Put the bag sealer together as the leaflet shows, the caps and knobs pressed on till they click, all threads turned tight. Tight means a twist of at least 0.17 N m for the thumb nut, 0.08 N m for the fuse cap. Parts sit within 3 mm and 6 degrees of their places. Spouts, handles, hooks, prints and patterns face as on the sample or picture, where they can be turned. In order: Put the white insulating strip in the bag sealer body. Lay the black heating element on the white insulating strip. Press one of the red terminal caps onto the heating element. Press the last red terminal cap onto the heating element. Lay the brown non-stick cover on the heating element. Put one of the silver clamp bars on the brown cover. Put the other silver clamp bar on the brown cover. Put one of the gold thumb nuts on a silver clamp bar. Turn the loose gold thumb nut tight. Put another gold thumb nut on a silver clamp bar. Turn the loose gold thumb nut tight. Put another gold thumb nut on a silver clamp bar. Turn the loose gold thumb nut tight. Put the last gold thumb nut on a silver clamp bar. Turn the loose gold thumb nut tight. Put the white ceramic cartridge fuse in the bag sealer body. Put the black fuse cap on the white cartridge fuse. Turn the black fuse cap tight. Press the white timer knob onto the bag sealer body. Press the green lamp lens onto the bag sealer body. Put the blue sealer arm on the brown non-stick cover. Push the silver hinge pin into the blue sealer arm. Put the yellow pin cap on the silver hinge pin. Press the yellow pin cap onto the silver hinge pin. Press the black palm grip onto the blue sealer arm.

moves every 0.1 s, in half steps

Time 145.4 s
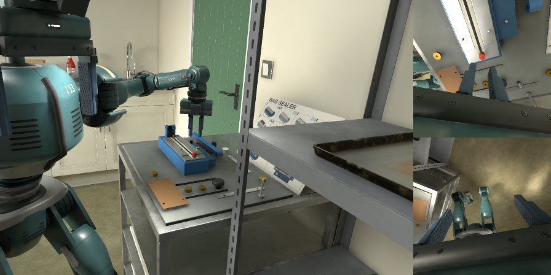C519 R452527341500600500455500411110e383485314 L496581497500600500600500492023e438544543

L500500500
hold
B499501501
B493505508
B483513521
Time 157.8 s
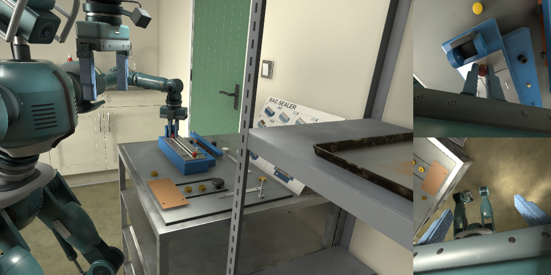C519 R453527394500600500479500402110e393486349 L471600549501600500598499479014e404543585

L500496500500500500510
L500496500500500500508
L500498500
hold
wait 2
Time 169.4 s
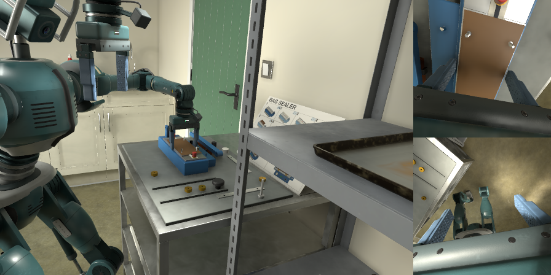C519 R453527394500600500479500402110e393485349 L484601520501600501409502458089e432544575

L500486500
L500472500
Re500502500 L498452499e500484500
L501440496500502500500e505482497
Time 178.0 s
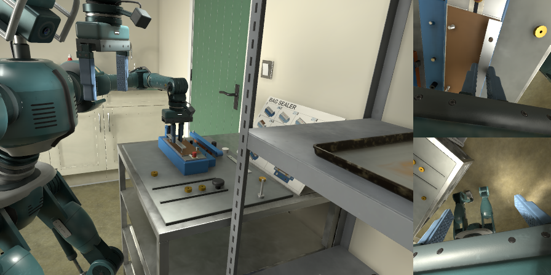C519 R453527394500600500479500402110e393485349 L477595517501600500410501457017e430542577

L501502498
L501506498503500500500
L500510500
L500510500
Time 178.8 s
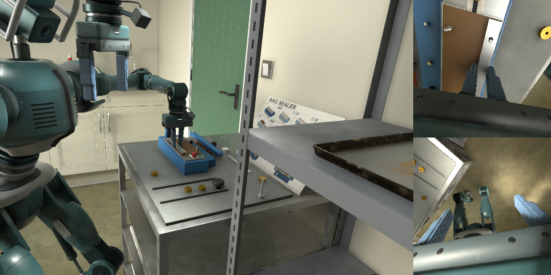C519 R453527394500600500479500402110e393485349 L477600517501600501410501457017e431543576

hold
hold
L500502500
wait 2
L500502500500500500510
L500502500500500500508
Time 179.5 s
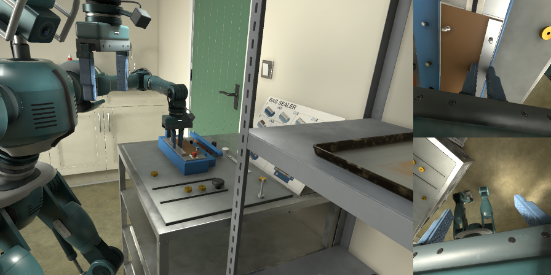C519 R453527394500600500479500402110e393485349 L477601517501600501410501457017e431544576

hold
hold
hold
hold
L500490500
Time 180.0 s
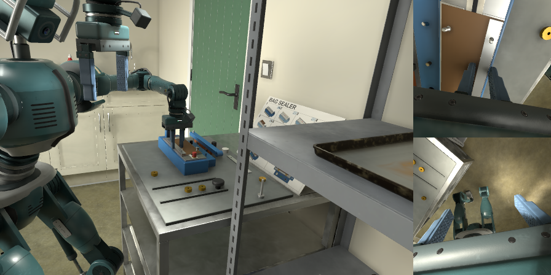C519 R453527394500600500479500402110e393485349 L477601517501600501410501457025e431544576

L500474500
L500456500
L501446498
L517454499e511484494
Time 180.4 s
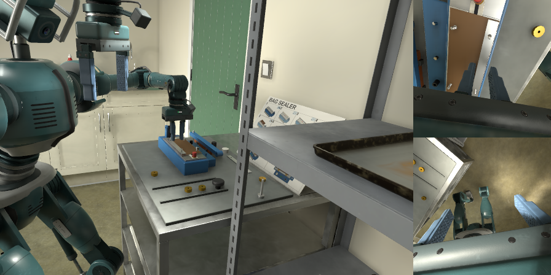C519 R453527394500600500479500402110e393485349 L478591516501600501410502457025e431542576

L538470502500500500509
L564492503500502500500
L585510502
L598522503500502500500
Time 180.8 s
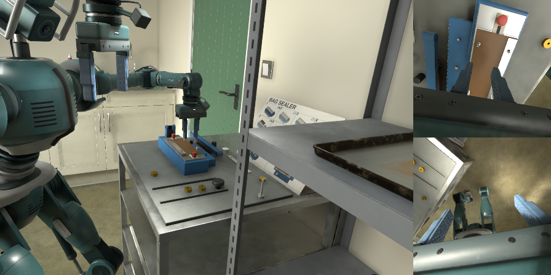C519 R453527394500600500479500402110e393485349 L493590517501600501409501458034e438541572

Re500502500 L600526504500502500500e552500458
L597530505500502500500
L597532505500502500500
L597536505500504500500
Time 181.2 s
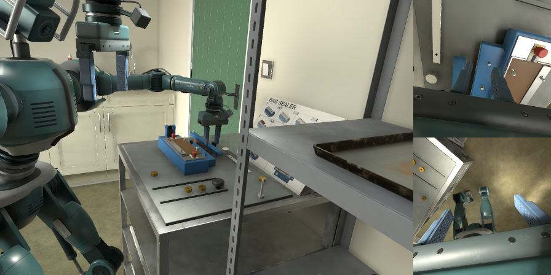C519 R453527394500600500479500402110e393485349 L514597518499600500409500459034e450542561

L597536505
L598538503500502497500
L594540502500502497500
L582542503
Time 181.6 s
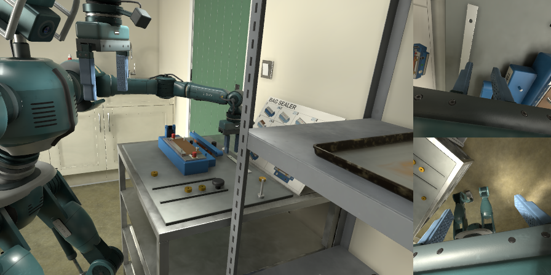C519 R453527394500600500479500402110e393485349 L534605518499600500408499461034e462545545

L568542504
L546536502
L521530500501502498500
L508518499
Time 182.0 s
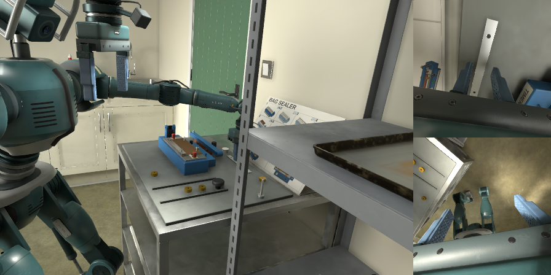C519 R453527394500600500479500402110e393485349 L542612519499600500408500462034e468549529

L503508500
L502502501
hold
hold
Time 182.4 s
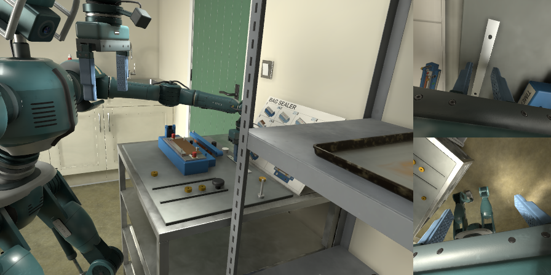C519 R453527394500600500479500402110e393485349 L542613519500600501408500462034e468550529

L500508497498500499500
L500516497
L498522499
L500522500
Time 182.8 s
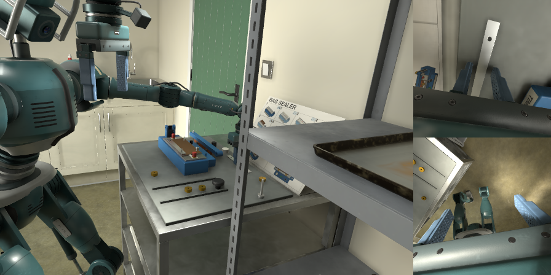C519 R453527394500600500479500402110e393485349 L542616518500600500408500462034e468551529

L500518500
L500514500
hold
hold
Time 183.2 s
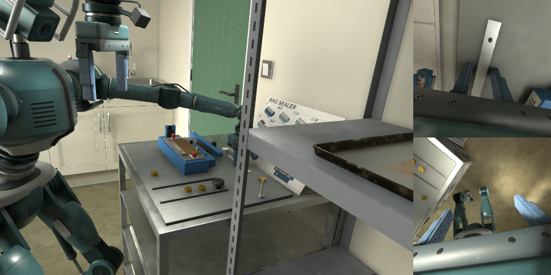C519 R453527394500600500479500402110e393485349 L542618518500600500408500461034e468552528

hold
L500506500500500500466
hold
hold
hold
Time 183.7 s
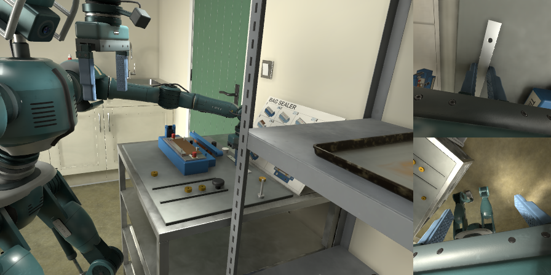C519 R453527394500600500479500402110e393485349 L542618518500600500408500461017e468552528

hold
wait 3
L502494501
L502478501
L500446503
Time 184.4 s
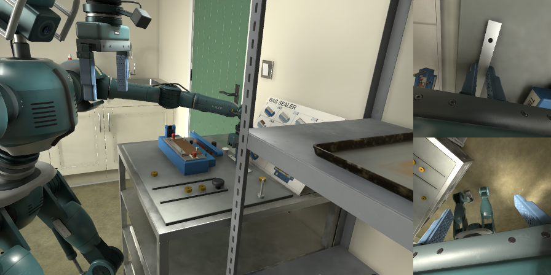C519 R453527394500600500479500402110e393485349 L542617518500600500408500462017e468551528

L496422502
L479418503
L458426503
L431446506500498500500
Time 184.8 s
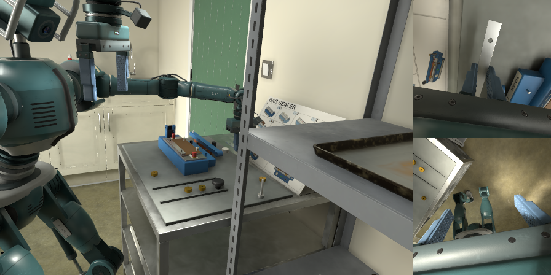C519 R453527394500600500479500402110e393485349 L538600519501600500408501462017e465544539

L411462508
L399478510499498502500
L394486509499496502500
Re500502500 L391492509e434492573
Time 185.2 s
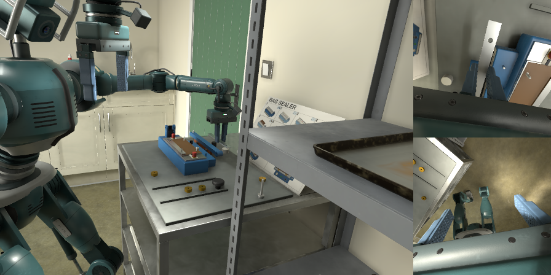C519 R453527394500600500479500402110e393485349 L517593521502600500409502460017e451542560

L393496508499496502500
L398500507
L411504508500498503500
L438510504500498503500
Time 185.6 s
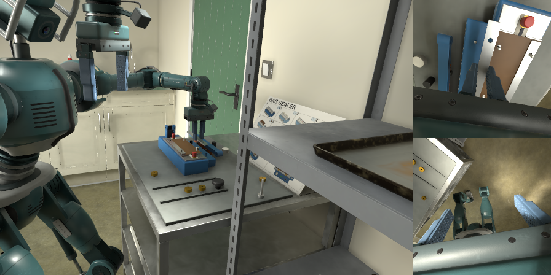C519 R453527394500600500479500402110e393485349 L496593523502600500409502458017e438541572

L466512502
L486510501
hold
hold
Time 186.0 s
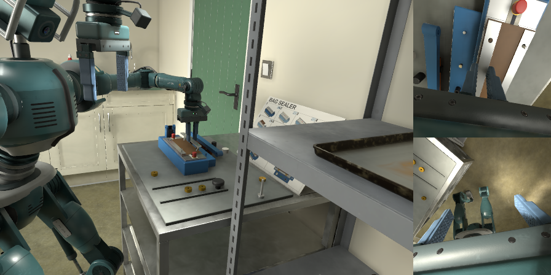C519 R453527394500600500479500402110e393485349 L491595523501600500410501457017e435542574

hold
hold
L500504500
L500510500502500501500
L500510500
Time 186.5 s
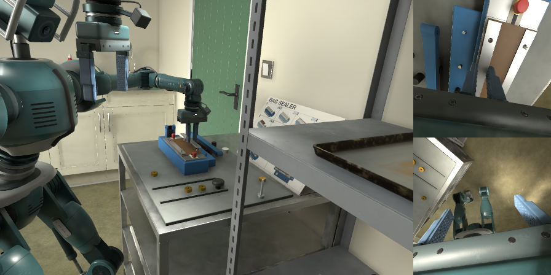C519 R453527394500600500479500402110e393485349 L491596523500600501410501457017e435542574

L500508500
L500510500
L500516500
L502518501
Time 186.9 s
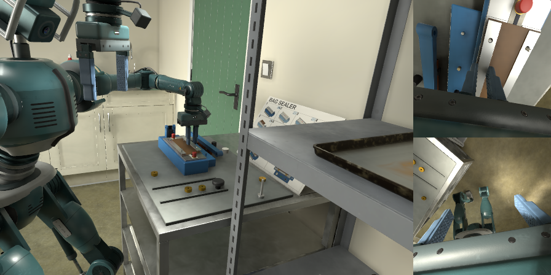C519 R453527394500600500479500402110e393485349 L491599523500600501410501457017e435543574

L500518500
L500510500
hold
hold
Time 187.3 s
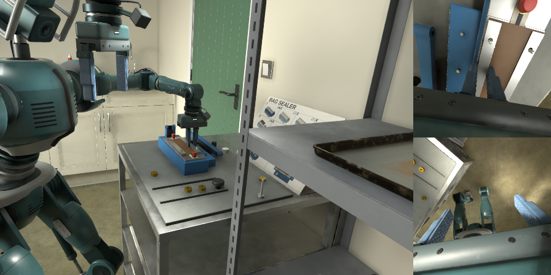C519 R453527394500600500479500402110e393485349 L491601523501600500410501457017e435543574

L500502500500500500510
L500502500500500500508
hold
L497502500
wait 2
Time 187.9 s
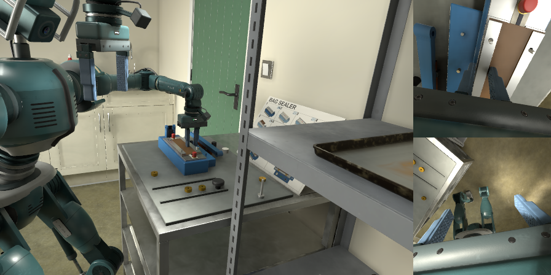C519 R453527394500600500479500402110e393485349 L492601523501600500410501457024e435543574

L497488500
L497472500
L501452498
L501442493
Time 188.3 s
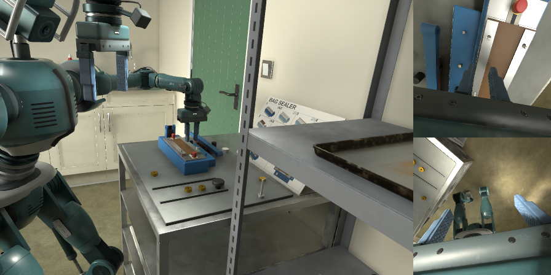C519 R453527394500600500479500402110e393485349 L491593523501600500410501457025e435542574

L505454473500494500500
L511478448500490500512
Re500502500 L519500421500486500500e555492458
L522514405500482500500e564492444
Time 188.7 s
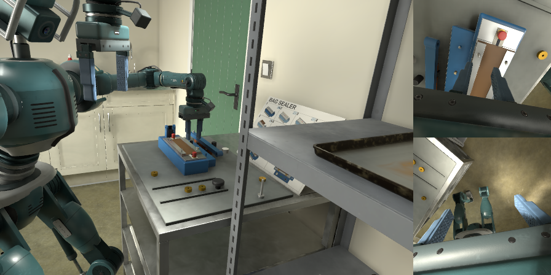C519 R453527394500600500479500402110e393485349 L494590510500600500414501450037e442540568

L523522398500480500500
L521526396500480500500
L521530396498480499500
L521534396498482499500
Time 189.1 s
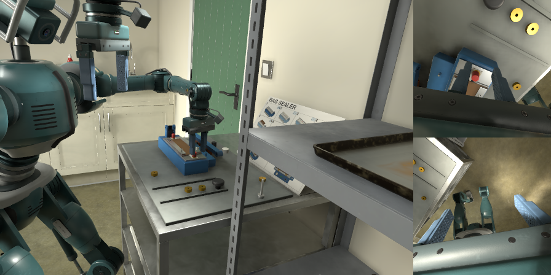C519 R453527394500600500479500402110e393486349 L498596487500600500422500437037e456541553

L521538396498482499500
L521542399498482499500
L518544412498484499500
L515546428498486499500
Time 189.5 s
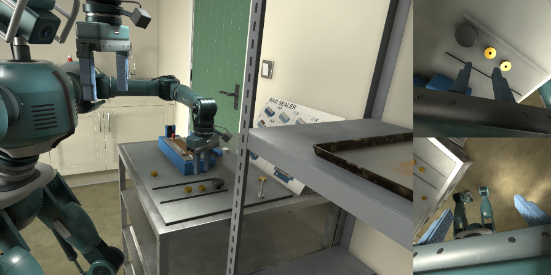C519 R453527394500600500479500402110e393486349 L502605467500600500431500428037e466545535

L510542458
L504532483500496500500
L501518496
hold
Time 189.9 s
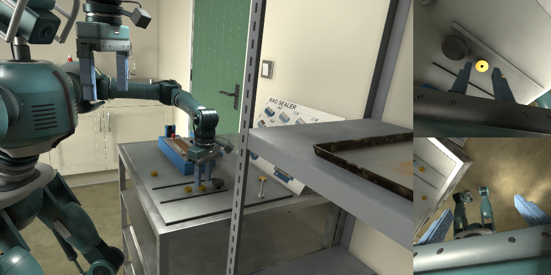C519 R453527394500600500479500402110e393486349 L503611463500600500433500426037e468548529

hold
hold
hold
L500506503
L500514503
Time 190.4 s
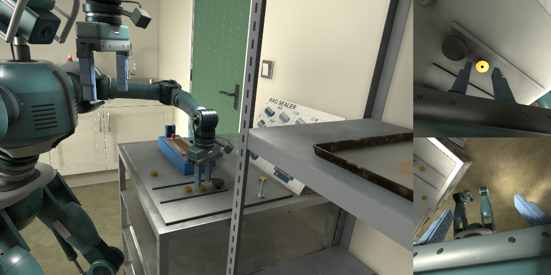C519 R453527394500600500479500402110e393486349 L503612463500600499433500426037e468549530

L499520502
L500520500
L500518500
L500512500
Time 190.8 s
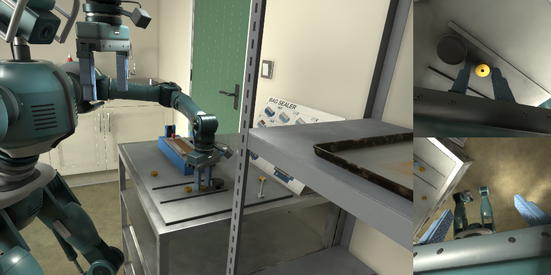C519 R453527394500600500479500402110e393486349 L503615463500600499433500426037e468551530

hold
L500502500
L500500500500500500463
hold
